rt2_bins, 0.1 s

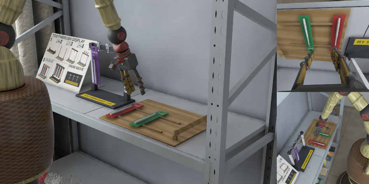R 610 -35 128, 32 -2 -95, -23 97 -10, 60. Base. Camera -355 -1474 707, 53 78 -32, 82 -57 -2

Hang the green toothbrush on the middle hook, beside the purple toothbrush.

0 132 111 126 128 141 127 138 128 128 128
